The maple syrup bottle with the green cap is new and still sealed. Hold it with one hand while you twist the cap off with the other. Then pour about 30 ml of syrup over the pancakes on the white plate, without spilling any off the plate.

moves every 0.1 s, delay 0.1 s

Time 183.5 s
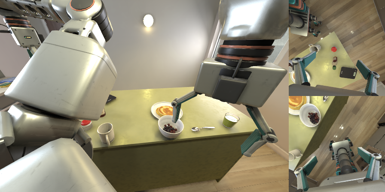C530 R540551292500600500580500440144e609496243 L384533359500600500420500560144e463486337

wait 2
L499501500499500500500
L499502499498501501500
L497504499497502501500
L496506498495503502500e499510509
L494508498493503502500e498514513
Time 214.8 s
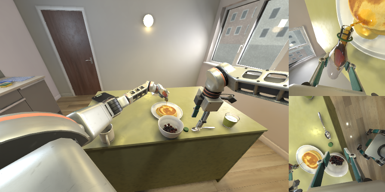C530 R573592348501599517499517401056e607523260 L551612457562555555430571507051e456580356

hold
hold
hold
hold
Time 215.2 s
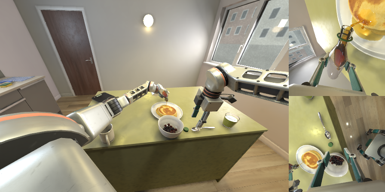C530 R573592348501599517499517401056e607523260 L551612457562555555430571507051e456580356

hold
hold
hold
hold
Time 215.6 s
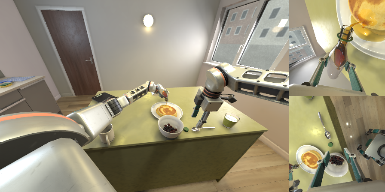C530 R573592348501599517499517401056e607523260 L551612457562555555430571507051e456580356

hold
hold
hold
hold
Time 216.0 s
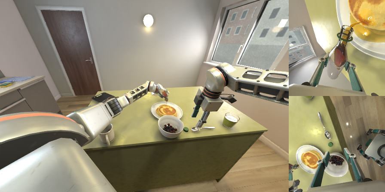C530 R573592348501599517499517401056e607523260 L551612457562555555430571507051e456580356

hold
hold
hold
hold
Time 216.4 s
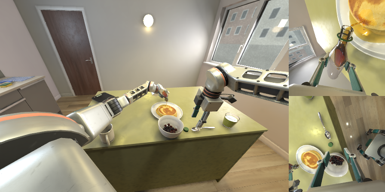C530 R573592348501599517499517401056e607523260 L551612457562555555430571507051e456580356

hold
hold
hold
hold
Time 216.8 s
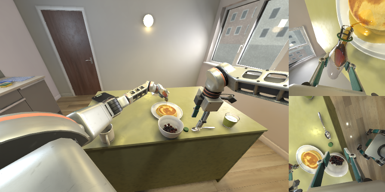C530 R573592348501599517499517401056e607523260 L551612457562555555430571507051e456580356

hold
hold
hold
L499498499497498498500
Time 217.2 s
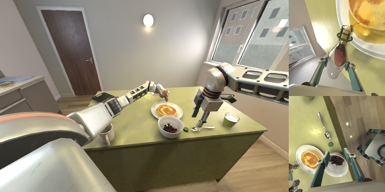C530 R573592348501599517499517401056e607523260 L551612457562555555430571507051e456580356

L498496497493495496500
L497494495487490492500
L496493494483487490500
L496492493481484488500
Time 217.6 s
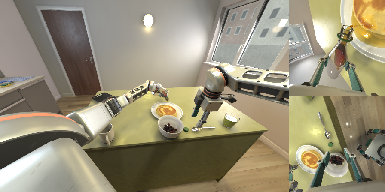C530 R573592348501599517499517401056e607523260 L551610455562557554435576493051e455579356

L496492493480483488500
L496492493480483488500
L495492493480483488500
L495492493480482488500
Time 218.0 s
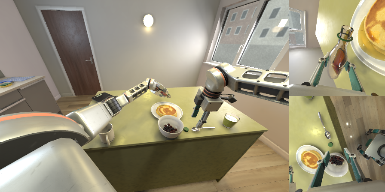C530 R573592348501599517499517401056e607523260 L549608454560561553448579468051e454579357

L496492493480482488500
L496492493480482488500
L496492493481482489500e503500500
L496492492481481489500e501499500
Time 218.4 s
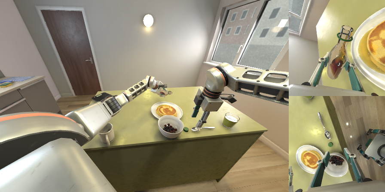C530 R573592348501599517499517401056e607523260 L548606451557565550471574439051e454578357

L496492492481481489500e499495502
L495492493481480489500e497493503
L495491493481480489500e497492503
L495492493481480490500e497491503
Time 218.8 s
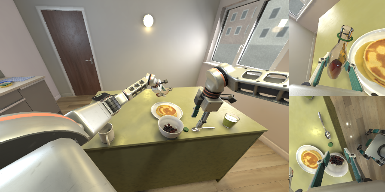C530 R573592348501599517499517401056e607523260 L547604449555568549491563423051e454578357

L494491492482480490500e494490504
L487491491483482490500
L478492488484484490500
L463493486487489490500
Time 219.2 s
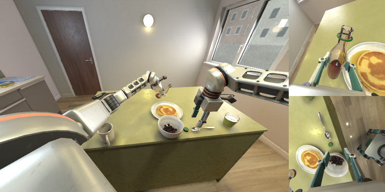C530 R573592348501599517499517401056e607523260 L543601446553571546519543412051e450575358

L450495482491495491500
L438496480494499492500
L429496478495502492500
L425495477496503492500
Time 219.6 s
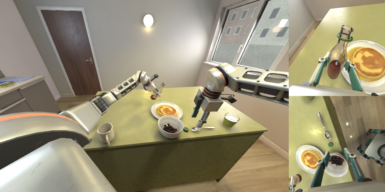C530 R573592348501599517499517401056e607523260 L528600441557570543527534410051e436578357

L428495477496503493500e426505476
L448495483497503495500
L471497490
R501500500 L490498496
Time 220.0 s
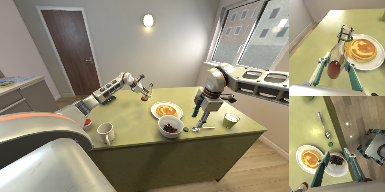C530 R573592348501599517499517401056e608523260 L507599434564567539527528408051e411580349

hold
hold
hold
L476498493499500497500
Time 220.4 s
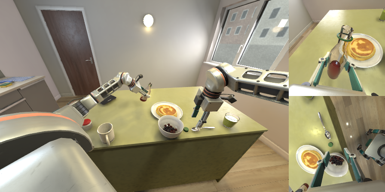C530 R573592348501599517499517401056e607523260 L506599434564567538526528407051e411580349

L452497486497501495500
L432496480496502493500
R498499499 L427495477496503492500
L434495478496503493500
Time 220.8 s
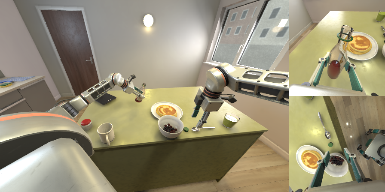C530 R573592348501599517499517401056e608523260 L489598429569563535527523406051e395577341

L443496481496503494500
L449495483497503495500e465489471
L447495483497502495500e475508471
L443495482496502495500e480519469
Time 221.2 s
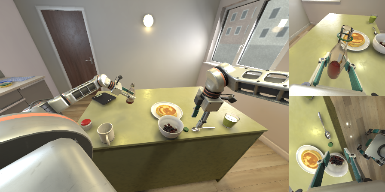C530 R573592348501599517499517401056e607523260 L474597423573560531526518405051e383572333

L436496480495502494500
L430496478495503493500
L426496477495503493500e481511467
L424496476495503493500
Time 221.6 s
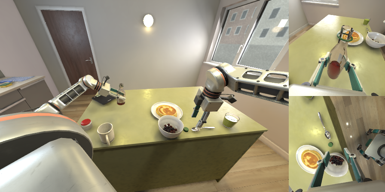C530 R573592348501599517499517401056e607523260 L450596416579555527524511404051e375580320

L424496476495503493500
L424496476495504493500
L429498478495504493500
L439502481495503494500
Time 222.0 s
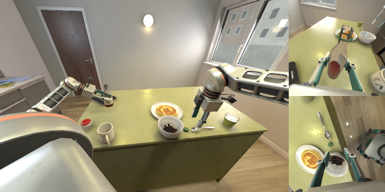C530 R573592348501599517499517401056e607523260 L429595409583551522522505403051e372580314

L454509485496502495500
L471516490
L484524494
L493529497
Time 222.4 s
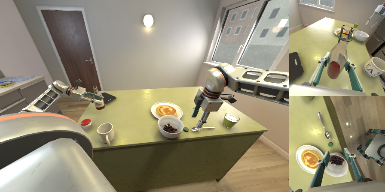C530 R573592348501599517499517401056e607523260 L415598405586547518520501402051e369579310

L497532499
L499532500
L499531500
L499528500
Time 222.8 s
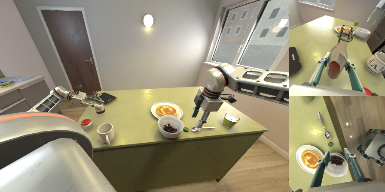C530 R573592348501599517499517401056e607523260 L414608404586547518520500402051e370581309

L500523500
L500516499
L500510499
hold
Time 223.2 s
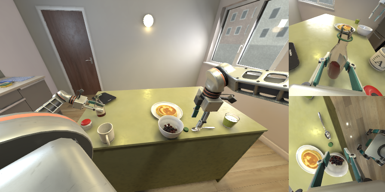C530 R573592348502599517499517401056e607523260 L414616404586547518520500402051e371584309

hold
hold
hold
L500501500500500500540
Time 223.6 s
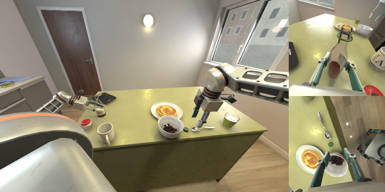C530 R573592348501599517499517401056e607523260 L414616404586547518520500402051e371584309

L500501500500500500540
L500501500500500500540
L500500500500500500540
L500500500500500500518
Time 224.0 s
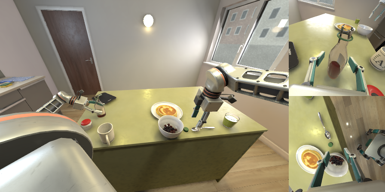C530 R573592348501599517499517401056e607523260 L414616404586547518520500402099e371584309

hold
hold
L496497500
L491494499
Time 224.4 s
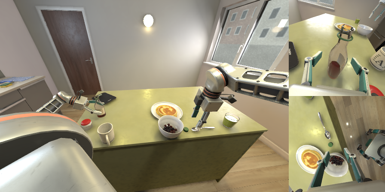C530 R573592348501599517499517401056e607523260 L414616404586547518520500402110e371584309

L481488496
L470482494
L460476492
L454472491
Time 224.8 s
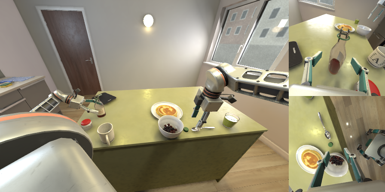C530 R573592348501599517499517401056e607523260 L407612403586547518520500402110e370582309

L452471491
L454472491
L463477493
L474483495
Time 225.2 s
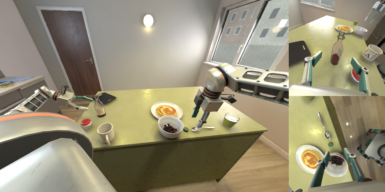C530 R573592348501599517499517401056e607523260 L391602400586547518520500402110e366572310

L485490497
hold
hold
hold
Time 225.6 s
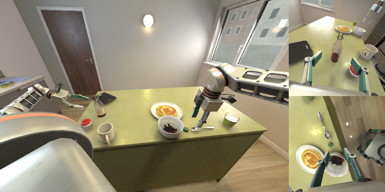C530 R573592348501599517499517401056e607523260 L387600399586547518520500402110e366569311

hold
hold
hold
hold
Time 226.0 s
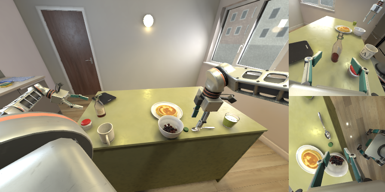C530 R573592348501599517499517401056e607523260 L387600399586547518520500402110e366569311

hold
hold
hold
hold
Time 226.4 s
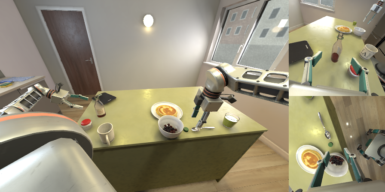C530 R573592348501599517499517401056e607523260 L387600399586547518520500402110e366569311

hold
hold
hold
hold
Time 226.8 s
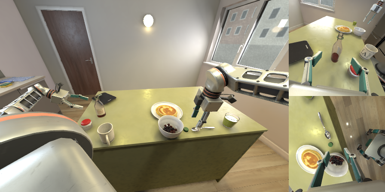C530 R573592348501599517499517401056e607523260 L387600399586547518520500402110e366569311

hold
hold
hold
hold
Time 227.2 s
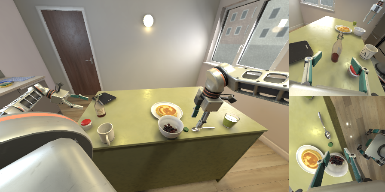C530 R573592348501599517499517401056e607523260 L387600399586547518520500402110e366569311

hold
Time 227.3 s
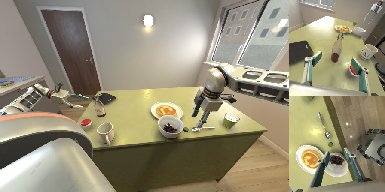C530 R573592348501599517499517401056e607523260 L387600399586547518520500402110e366569311

hold
hold
hold
hold
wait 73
done
